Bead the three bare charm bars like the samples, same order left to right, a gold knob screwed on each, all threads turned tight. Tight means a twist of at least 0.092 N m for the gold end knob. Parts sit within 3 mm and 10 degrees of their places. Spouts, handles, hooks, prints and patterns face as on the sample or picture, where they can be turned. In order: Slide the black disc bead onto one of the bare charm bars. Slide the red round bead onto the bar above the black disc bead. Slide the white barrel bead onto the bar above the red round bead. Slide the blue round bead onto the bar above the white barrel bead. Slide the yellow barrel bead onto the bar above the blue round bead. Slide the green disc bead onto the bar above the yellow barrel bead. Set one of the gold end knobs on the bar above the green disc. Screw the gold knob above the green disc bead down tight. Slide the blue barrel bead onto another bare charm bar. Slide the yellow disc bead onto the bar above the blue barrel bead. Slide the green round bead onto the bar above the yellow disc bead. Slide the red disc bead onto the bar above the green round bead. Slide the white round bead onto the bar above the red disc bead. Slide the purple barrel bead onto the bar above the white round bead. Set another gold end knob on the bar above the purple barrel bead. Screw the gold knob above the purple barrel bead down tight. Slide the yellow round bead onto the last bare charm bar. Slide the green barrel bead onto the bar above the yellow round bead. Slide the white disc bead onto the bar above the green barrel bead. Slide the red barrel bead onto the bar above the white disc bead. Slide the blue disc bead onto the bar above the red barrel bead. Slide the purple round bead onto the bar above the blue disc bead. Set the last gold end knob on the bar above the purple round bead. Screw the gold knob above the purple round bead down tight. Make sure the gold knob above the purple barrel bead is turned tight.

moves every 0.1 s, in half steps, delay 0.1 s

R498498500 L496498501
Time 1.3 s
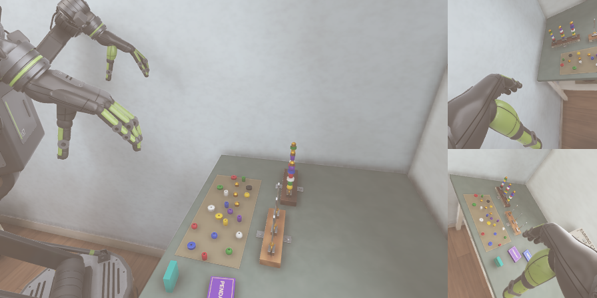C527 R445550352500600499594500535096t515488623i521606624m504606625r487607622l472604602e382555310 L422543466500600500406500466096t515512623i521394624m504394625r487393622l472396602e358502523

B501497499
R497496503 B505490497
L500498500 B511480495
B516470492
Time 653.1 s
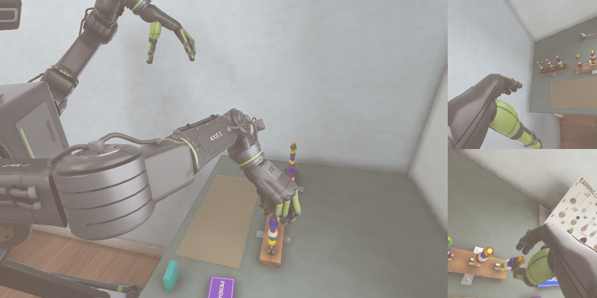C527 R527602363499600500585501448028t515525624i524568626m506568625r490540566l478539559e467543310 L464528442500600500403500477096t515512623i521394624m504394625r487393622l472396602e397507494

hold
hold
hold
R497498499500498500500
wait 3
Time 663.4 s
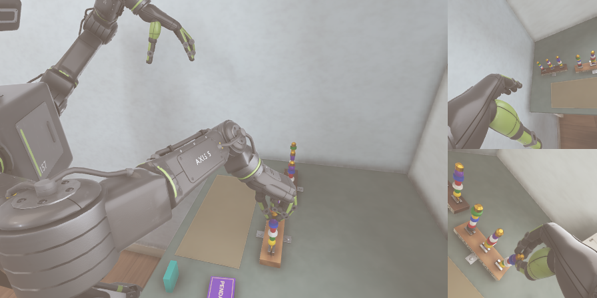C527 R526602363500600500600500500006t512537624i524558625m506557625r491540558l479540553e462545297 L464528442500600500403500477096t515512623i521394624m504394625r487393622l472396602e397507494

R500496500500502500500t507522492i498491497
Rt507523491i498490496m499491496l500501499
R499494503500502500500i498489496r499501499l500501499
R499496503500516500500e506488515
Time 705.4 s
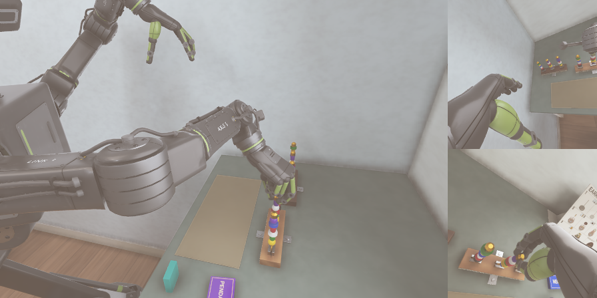C527 R530602379499600500587501450004t511537623i525555624m506557625r490543556l478542551e470548325 L464528442500600500403500477096t515512623i521394624m504394625r487393622l472396602e397507493

hold
R499496498500510500500
R497496497500516500500t502521491i498489496m499485493
R491496499500512500500t492510496m499489494
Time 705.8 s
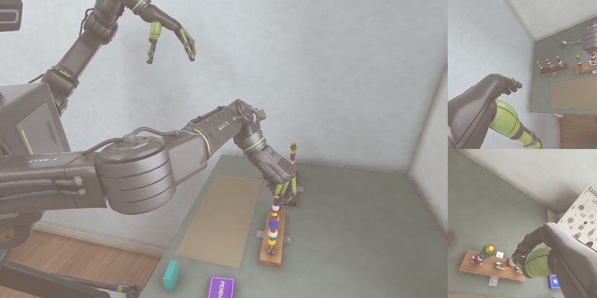C527 R531602379499600500584501446000t526550619i523554624m506555624r490543556l478542551e470548326 L464528442499600500403499477096t515512623i521394624m504394625r487393622l472396602e397507494

R490496502m499490495
Rm500490495
Rt492510496m500489495
R496496500500500500500i497487495
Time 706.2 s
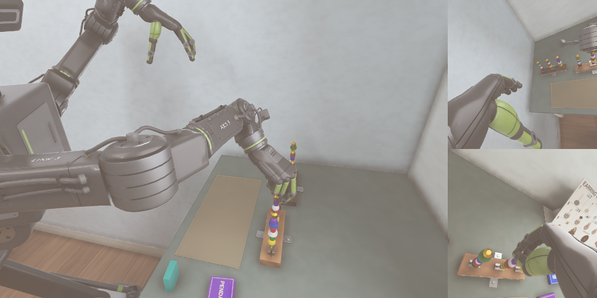C527 R531602379500600500582500443000t527550619i524556626m506554625r490543556l478542551e470548327 L464528442499600500403500477096t515512623i521394624m504394625r487393622l472396602e397507494

Ri497486494
Rt492511495i497485494
hold
R497498499500500500500
hold
Rm500490495
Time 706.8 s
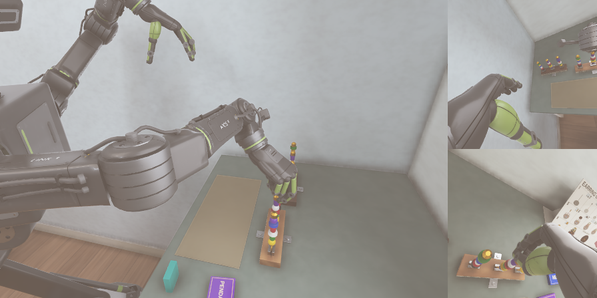C527 R532602378500600501582500443000t526550620i524556626m505552624r490543556l478542551e470548327 L464528442500600500403500477096t515512623i521394624m504394625r487393622l472396602e397507494

Rt492510494i496486495
Rt495510494
R494498502t494505496i498490496m499493496r500500501l500500501
Rt492492501i500501499m500503499r500500503l501498503
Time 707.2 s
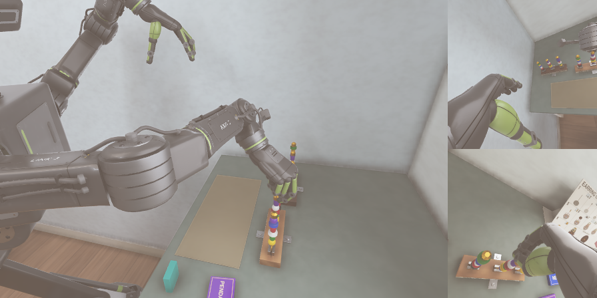C527 R532602378501600500582500443000t526549619i522555626m506552624r490543556l478542551e470548327 L464528442499600500403500477096t515512623i521394624m504394625r487393622l472396602e397507494

Rt490479504i501512501m500513501r500498507l501497505
Rt490475504i501515501m500515501r500498508l501499504
Rt489474505i501511501m500512502l500499503
Rt489479504i501504500m500505501r500499503
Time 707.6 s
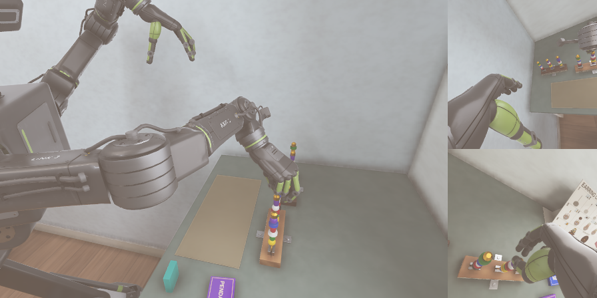C527 R531601379500600501582500443025t518528622i523569627m506566625r490541564l478539556e470548327 L463528442500600500403500477096t515512623i521394624m504394625r487393622l472396602e397507494

Rt496494501l500500502
Rt500502501i500499500r500500501l501500502
Rt502505500i500499499
Rt502504500l501500502
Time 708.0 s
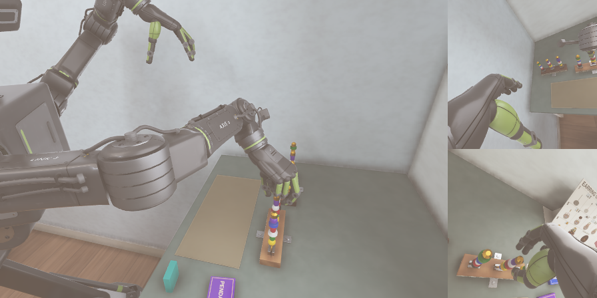C527 R531602379500600500582500443030t514523624i524569626m506568626r490540566l479539558e470548327 L464528442500600500403500477096t515512623i521394624m504394625r487393622l472396602e397507494

hold
Rl500500501
Rt500500501i500498500m500498500
R496498500500494500500t500501500m500498499
R492500501501486502500t501510498i499494499m500494498r500500498l500500499
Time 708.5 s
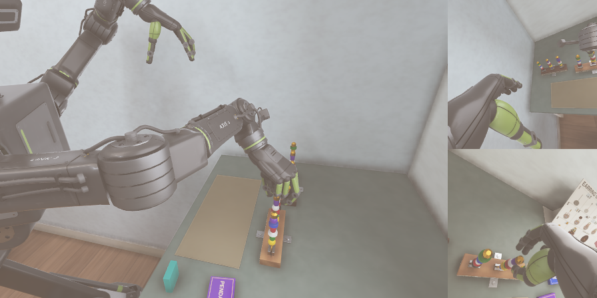C527 R531602379500600500583500444027t515525624i524567626m506566625r490540566l479539559e470548327 L464528442500600500403500477096t515512623i521394624m504394625r487393622l472396602e397507493

R492500501501466502500t500505499i500497499m500497499r500499500l501500500
R494500500500438500500t501511497i499494498m500495498r500500498l500501498
R497498499500422500500t500500501i500499500m500500501r500500501l500500501
R497498497500418500500t500506499i500497500m500497500r500501498l500500499e485500433
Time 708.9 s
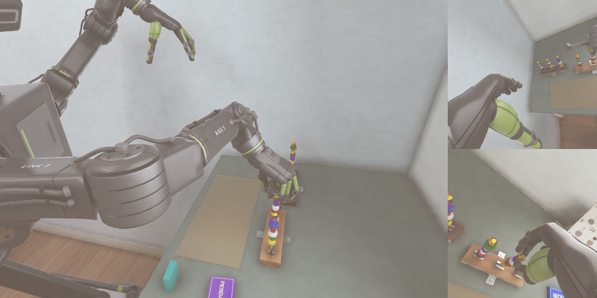C527 R530602379499600500598501482013t516534622i523561624m506562624r490540565l478539558e469549316 L464528442500600500403500477096t515512623i521394624m504394625r487393622l472396602e397507494

R499498498500438500500t499494502i501504501m500504501r500500501l500500501
hold
R498496501502494499500t499493502m500504501
Rt500498501
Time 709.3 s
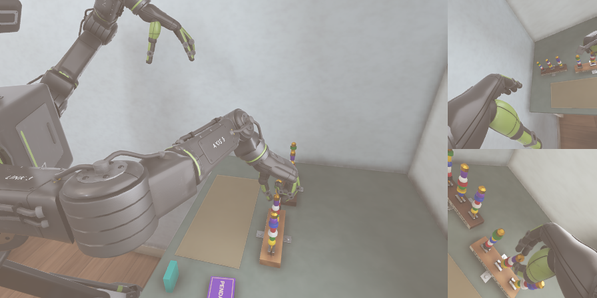C527 R530602379499600500600501510022t515529624i524565625m506565625r490540566l478539559e467549310 L464528442500600500403500477096t515512623i521394624m504394625r487393622l472396602e397508493

Rt500502500m500500501
Rt500508499i500496500m500495500
hold
R497498499i500496501m500494500
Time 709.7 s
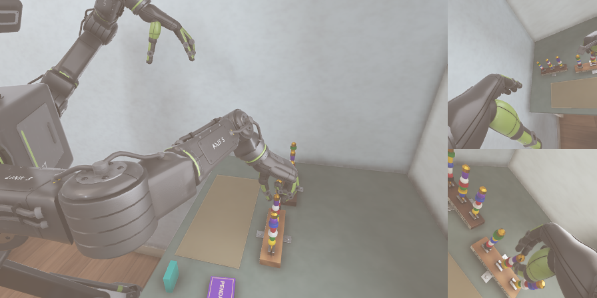C527 R530602379500600500600500510014t515534624i524562625m506562625r490540566l478539559e467549310 L464528442500600500403500477096t515512623i521394624m504394625r487393622l472396602e397508493

Rt500504500i500496500m500495500
R497498499t500498500i500495500m500499500
Ri500494500m500500499
Ri500494500
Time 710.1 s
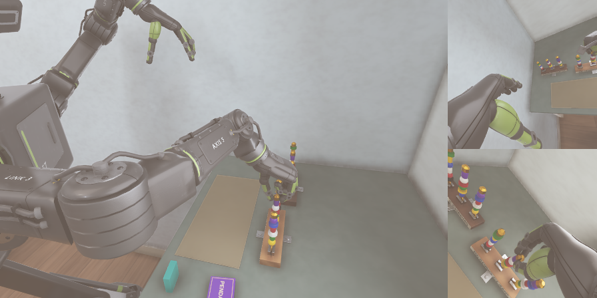C527 R530602379500600500600500509011t515533624i524558626m507561626r490540566l478539559e467549309 L464528442500600500403500477096t515512623i521394624m504394625r487393622l472396602e397508493

Rt501507498i499497498m500495498
Rt502517495i498494496m499490496r500500498l501500498
Rt503525491i497490495m499487495r500500497
Rt502520493l501501497
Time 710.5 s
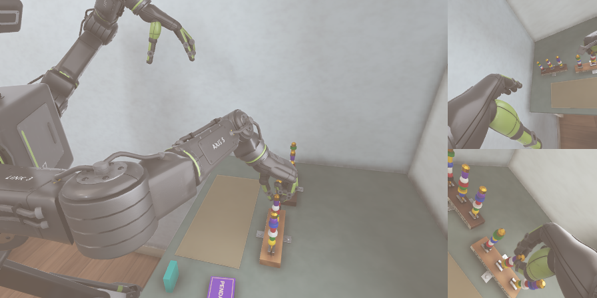C527 R530602379499600500600501510006t516537624i524556625m506559625r490540564l479539558e467549309 L464528442500600500403500477096t515512623i521394624m504394625r487393622l472396602e397508493

Rt501515495i498493498m500490496r500500497
R499496498500516500500r500500497l501500498
R499496498500538500500i498493497l500500498
R497496499500550500500r500500497l500500498
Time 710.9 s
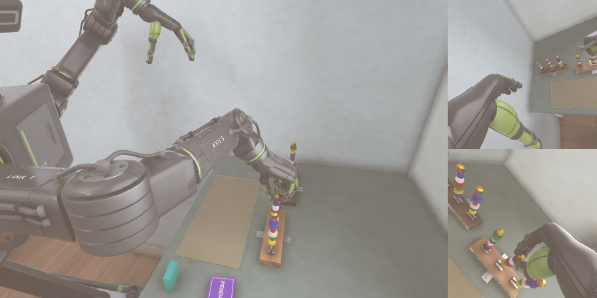C527 R530602379499600500600501496007t515536624i524556625m507560625r490540561l479540555e468549312 L464528442500600500403500477096t515512623i521394624m504394625r487393622l472396602e397508493

R497496499500554500500l500500498
R497496499498542501500r500501497l500501498
hold
R497496497500504500500t505517494m499489495l500501498
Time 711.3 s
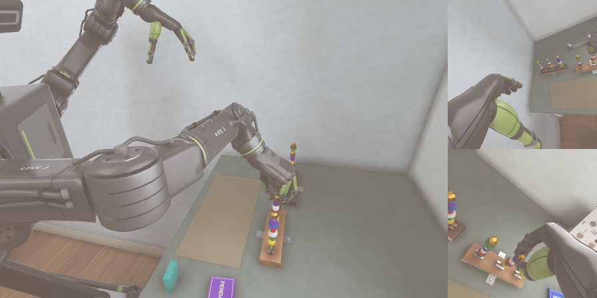C527 R530602379499600500595501468006t513537624i524555625m507560626r490541558l478541552e469548319 L464528442499600500403499477096t515512623i521394624m504394625r487393622l472396602e397508493

Rt505519493i498492497m498487494r500501499
Rt506522491i498491496m498486493l500501499
R499496496500510500500i498490496m499486493r499501499
R499496496500526500500r499501499
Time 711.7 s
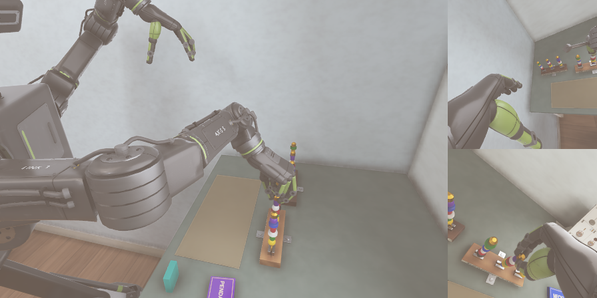C527 R530602379499600500594501465005t513537623i524555624m505559625r490542557l478542551e469549320 L464528442500600500403500477096t515512623i521394624m504394625r487393622l472396602e397508493

R499494496500526500500t506522491
hold
hold
hold
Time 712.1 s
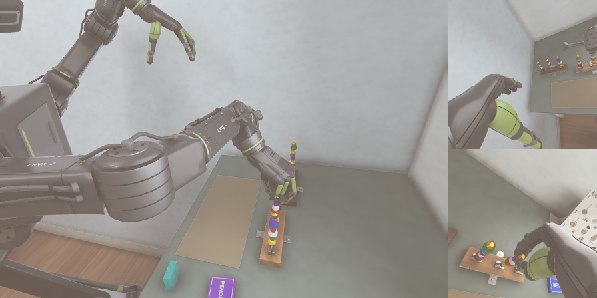C527 R530602379499600500589501455005t512537624i524554624m507559625r490542556l478542551e470549323 L464528442500600500403500477096t515512623i521394624m504394625r487393622l472396602e397508493

R499496496500514500500t508523490i497492497m499486493r500501500e503494518
R499496496500526500500
R499496496500520500500
hold
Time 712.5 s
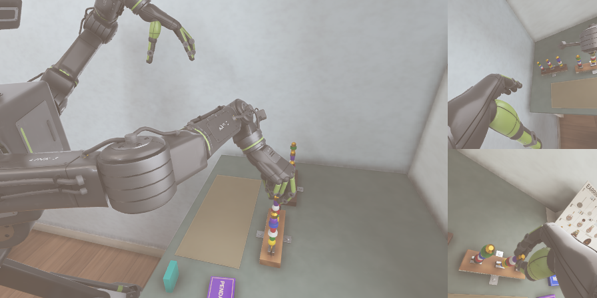C527 R530602380499600500583501445005t510537623i523554625m507560625r490543556l478542551e470548326 L464528442500600500403500477096t515512623i521394624m504394625r487393622l472396602e397507494

Rt511523490m498484492
hold
hold
R497496493500508500500
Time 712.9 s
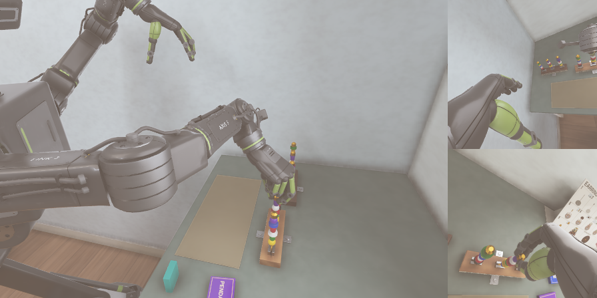C527 R530602380499600501583501444004t511538623i523555625m505559625r490543556l478542551e470548327 L464528442500600500403500477096t515512623i521394624m504394625r487393622l472396602e397507494

R497496493499514498500t512522491m501485493
R500496494499512498500t506522491i498490496m501488495
hold
hold
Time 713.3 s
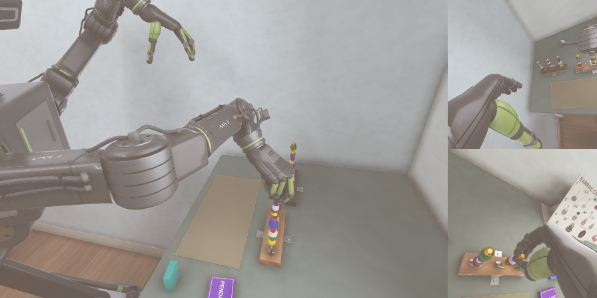C527 R530602379500600500579500438003t511538623i525555625m505558625r490543556l478542551e470548328 L463528442500600500403500477096t515512623i521394624m504394625r487393622l472396602e397507494

hold
R499498496
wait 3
R500496496500496500500t507520492i497492496m500489495
R500496494501490502500t506510496i498498498m500495497r500498502l501498502
R500496494501484502500t505497500i499506500m501503499r500499504l501497504
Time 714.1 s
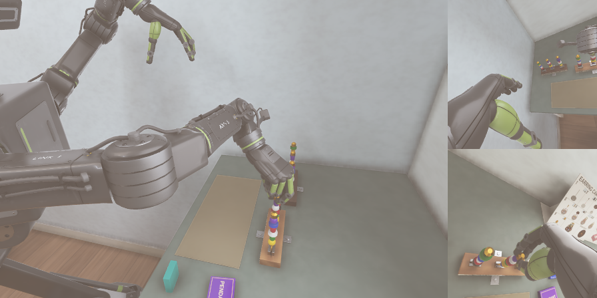C527 R530602379500600500580500440003t511538623i525555625m505558625r490543556l478542551e470549328 L464528442500600500403500477096t515512623i521394624m504394625r487393622l472396602e397507494

R500496494500476500500t504490501i500509501m501507500r500498505l501498507
R500496496500456500500t503490502i499508501m501508501r500499504l500499506
R500496500500434500500t502492501r500500502
R497498499500424500500t501498500m500501500r500500502e488498434
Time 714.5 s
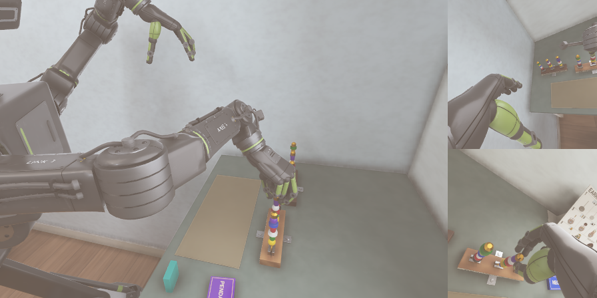C527 R530602379499600500593501462021t515529624i524564625m506565625r490541562l478539558e469549319 L464528442500600500403500477096t515512623i521394624m504394625r487393622l472396602e397507494

R496500500500424500500r500500502l501500501
R497498499502424499500t500501500r500500502
R497498499503430501500r500500502
R497498499502456499500
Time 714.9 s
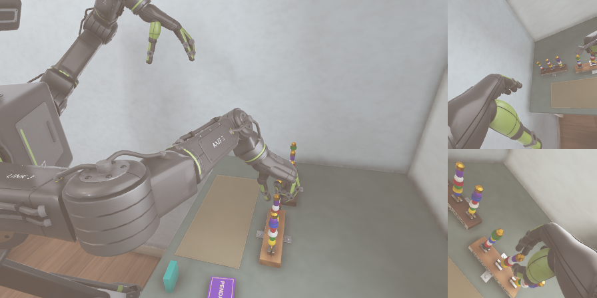C527 R530602379499600500598501519023t516528624i524566626m506565625r490541564l479539559e466550307 L464528442500600500403500477096t515512623i521394624m504394625r487393622l472396602e397507494

hold
R498498501500498500500r500500501
hold
hold
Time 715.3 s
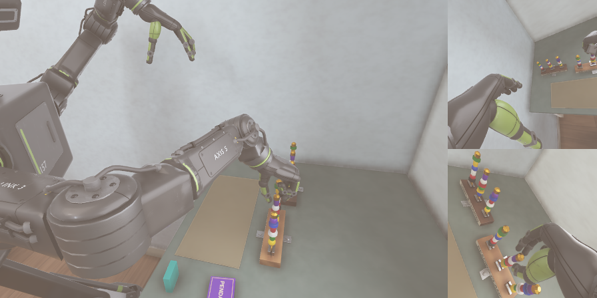C527 R530602378499600500595500531023t516528624i524566626m506565625r490541566l479539559e466551306 L464528442500600500403500477096t515512623i521394624m504394625r487393622l472396602e397507494

R496498501t499505500i500494500m500495500
hold
Rt500505500i500494500m500495500
R498498501t500505500i500494500m500495500
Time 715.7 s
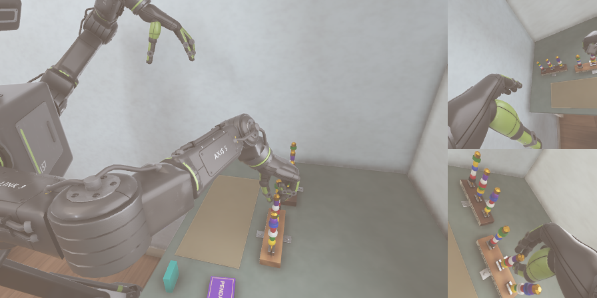C527 R530602379499600500595501531013t515532624i524560626m506561625r490541566l479539559e466551306 L464528442500600500403500477096t515512623i521394624m504394625r487393622l472396602e397507494

Rt500504500i500494500m500495500
Rt500501500i500497500m500499500
Rt501510497i499495498m500496498r500500499l500500499
Rt502519493i498492496m499491495r500500497l500500497
Rt503525489i497488494m499488493
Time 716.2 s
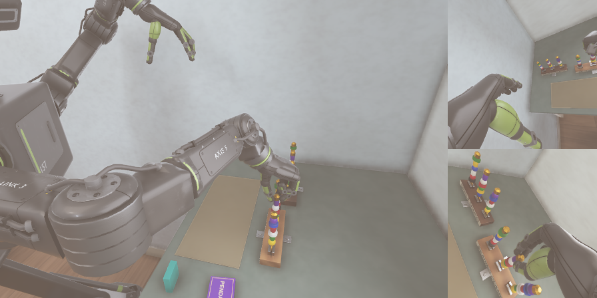C527 R530602379499600500595501531008t515535624i524556626m506559626r490541565l479539559e466551306 L464528442500600500403500477096t515512623i521394624m504394625r487393622l472396602e397507494

Rt502521492i498491496m500489495r500500497
Rt501515494i498494498m500491496r500500497l501501498
R499496498500504500500i498495498l501501498
R499496498500522500500r500500497l501501498
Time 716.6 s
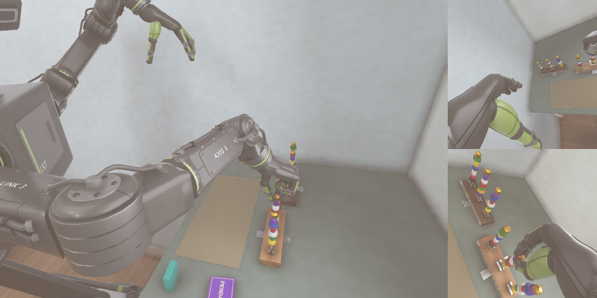C527 R530602379499600500595501531005t516536624i524555625m506559625r490541561l479540556e466551306 L464528442500600500403500477096t515512623i521394624m504394625r487393622l472396602e397507494

R499496498500544500500l500500498e508488527
R499496498500554500500t500516494r500501497l500500498
R499494496500552500500m500490495l500500498
R499494496499534498500t503519493i499494498m500488494r500501498l500501498
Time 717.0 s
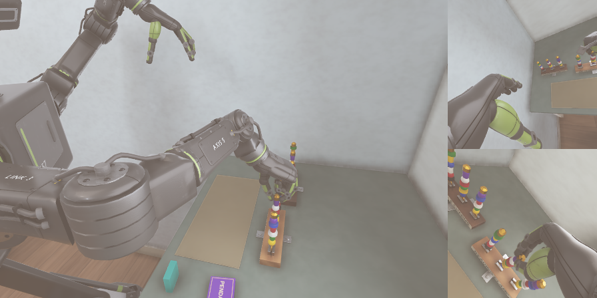C527 R530602379499600501600501500006t513536623i523554624m506560625r490541558l479540553e468549312 L464528442500600500403500477096t515512623i521394624m504394625r487393622l472396602e397507494

Rt505521491m499486493r500501498
Rt506522491i498494498m499485493
Rt506523491i498494498m499484493r499501499l500501499
R499494496500502500500i498493497m500485493
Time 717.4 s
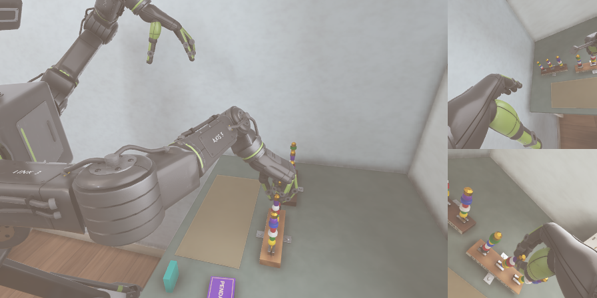C527 R530602379500600500599500490004t513537623i524553625m505560625r490542556l478541551e468549314 L464528442500600500403500477096t515512623i521394624m504394625r487393622l472396602e397507494

R500494496500514500500
R500494494500522500500
R498494494500518500500
hold
